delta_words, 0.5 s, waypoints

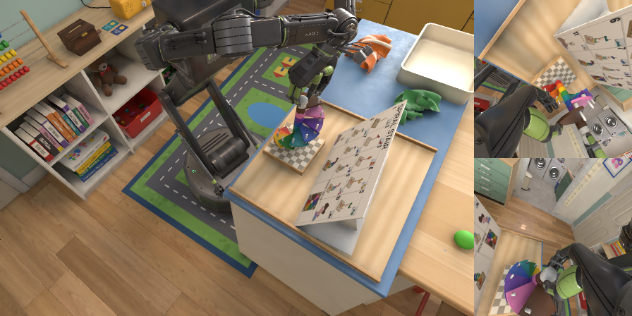R 158 672 640, 0 100 -1, -86 0 -50, 24, tips 16 27 124, 24 66 126, 6 65 125, -10 43 56, -22 42 51. L 208 728 732, -64 0 -77, 0 -100 0, 29, tips 15 -25 125, 24 -69 126, 6 -69 125, -10 -40 66, -21 -39 60. Base. Camera 1713, -5 84 54, 100 6 0

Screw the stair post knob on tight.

R left 1 down 1 near 1 ccw 4 close 1t500499500i500501500m500501500r500500500l500500500 L left 7 near 8 open 1t500500500i500500500m499500500r500500500l500500500 B500500500
